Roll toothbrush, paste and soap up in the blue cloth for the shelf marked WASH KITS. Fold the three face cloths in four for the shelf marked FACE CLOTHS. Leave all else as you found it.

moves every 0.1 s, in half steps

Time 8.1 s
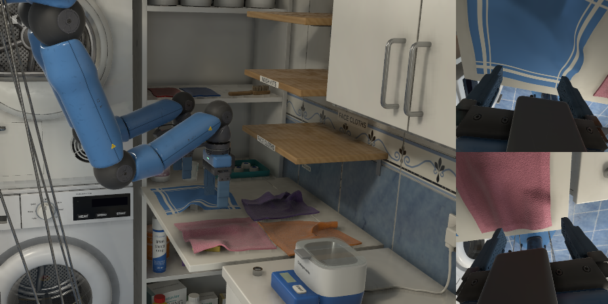C514 R500635647500600500536500407094e441601599 L471645740500600500536500407094e405601697

hold
R499500496 L501500498500502500500
R499500491 L501500496500506500496
R497502482501500498500 L504500495500514500500
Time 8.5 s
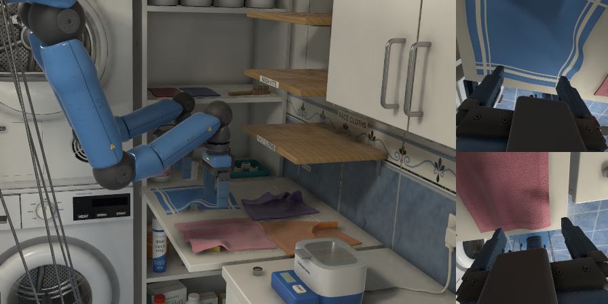C514 R500635645500600500536500407094e441601598 L471645739500600500532500405090e405601696

R494504473 L506502494500520500497
R493504468501500498500 L507502492500524500500
R494504467501500498500 L506502489500526500496
R493504462501500498500 L508502488500528500500
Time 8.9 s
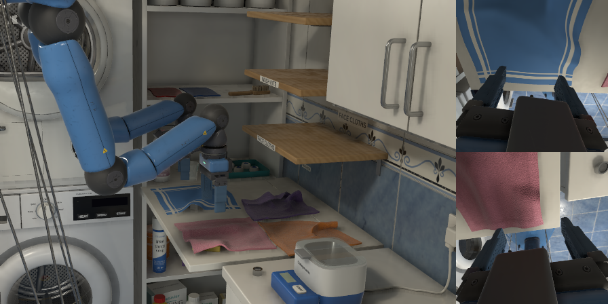C514 R498636638502600501536500407094e437603594 L472646737500600500514500401083e405601696

R493504462501500498500 L508502488500528500497
R492506464501500498500 L507502490500528500500
R492506464501500498500 L507502490500528500496
R495504463501500496500 L507502490500528500500
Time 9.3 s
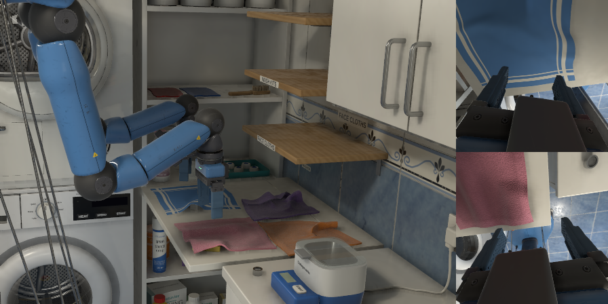C514 R497637630503600501536500407094e432605589 L474646735500600500492500400076e406601695

R495504463 L507502490500528500497
R492504464501500498500 L507502490500530500500
R492504464501500498500 L509502490500528500497
R493506462501500498500 L509502490500528500500
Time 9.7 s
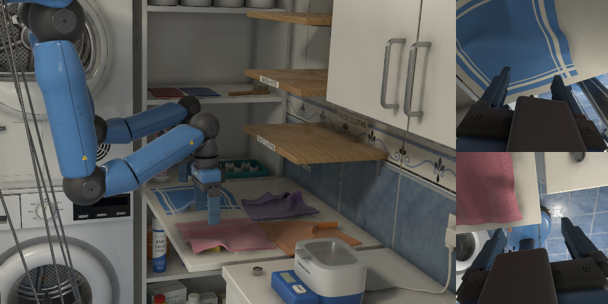C514 R495638622505600502536500407094e427606584 L476647733500600500470500404070e407601695

R495506463501500498500 L507502490500528500496
R492506464501500498500 L508502488500528500500
R492504464501500496500 L508502488500528500497
R493504462 L507502490500528500500
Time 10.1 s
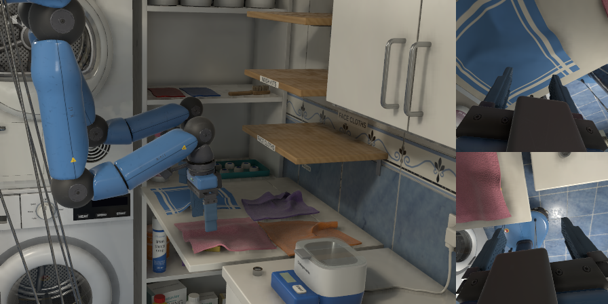C514 R493639614507600503536501407094e421607580 L478647730500600500450500413063e407601694

R493504462499500497500 L507502490500528500496
R494504465499500497500 L507502490500528500500
R492504464501500498500 L507502490500528500497
R492504464501502498500 L507502490498528499500
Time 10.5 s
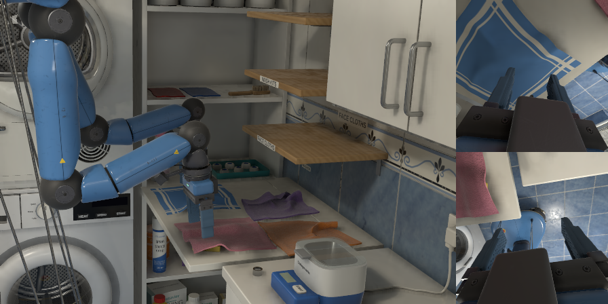C514 R492640606509600504536500407094e416607578 L479648728500600500433500426056e408600693

R493506462501502496500 L507502490498528499497
R493506462 L507502490500528500500
R492504464501500498500 L508502488501528498496
R494504465 L508502488501528498500
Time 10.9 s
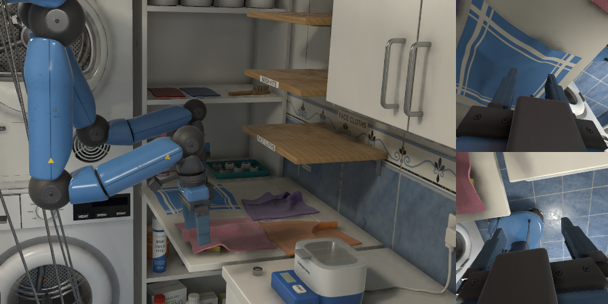C514 R490641599511599504535500406094e410607576 L481648726500600500420500440049e409600693

R493506462501500498500 L507502490500528500497
R494504465501500496500 L507502492500526500500
R494504467 L507502492500524500500
R496502474 L505502491500520500500
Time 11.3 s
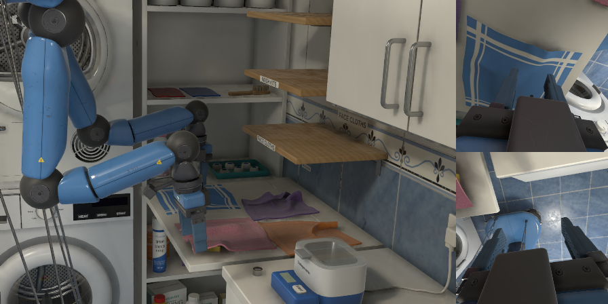C514 R489642590512599505535501406094e406606576 L483649723500600500409500459046e409600692

R497502482 L504500493500516500500
R497502491499500497500
L500500500500502500500
R500500500500500500500
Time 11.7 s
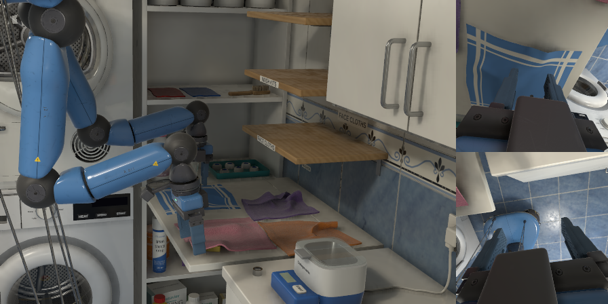C514 R488643588513599505535500406094e404606577 L483649723500600500407500464046e410600692

hold
hold
B502502500
B507506500
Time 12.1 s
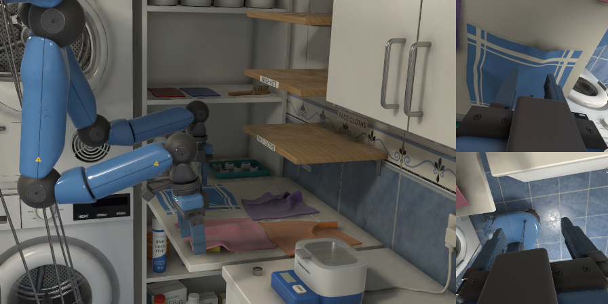C514 R488643589513599505535500406094e404606577 L483649723500600500407500464046e410600692

B514512500
B521518500
B527524500
B531527500
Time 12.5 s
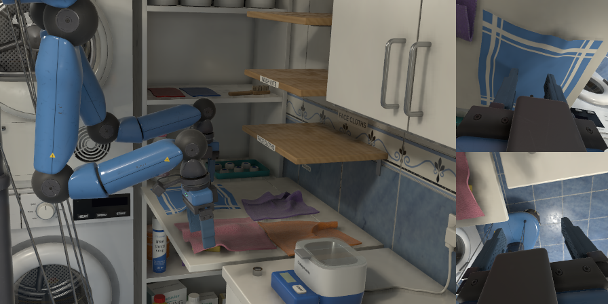C514 R493643598513599505535500406094e410606587 L488649732500600500407500464046e415600702

B534529500
B534529500
B533529500
B531527499
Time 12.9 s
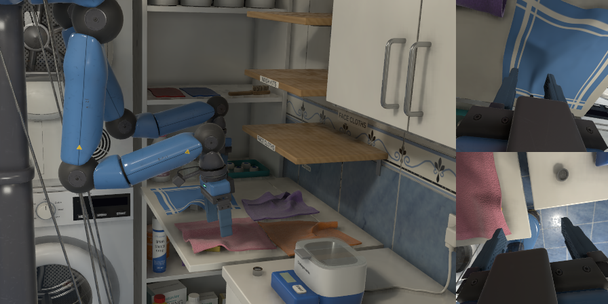C514 R504643618513599505535500406094e419606604 L499649752500600500407500464046e424600720

B527524499
B522519500
B517514501
B510509500
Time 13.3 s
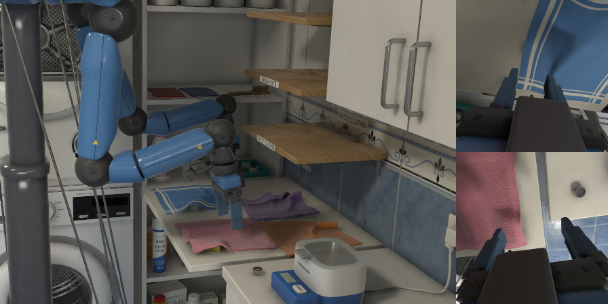C514 R510643629513599505535500406094e426606616 L505649764500600500407500464046e431600732

hold
hold
hold
hold
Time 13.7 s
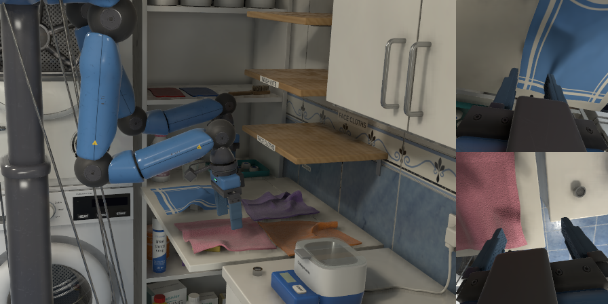C514 R510643628513599505535500406094e426606617 L504649763500600500407500464046e431600733

hold
hold
L506508500
L508514494
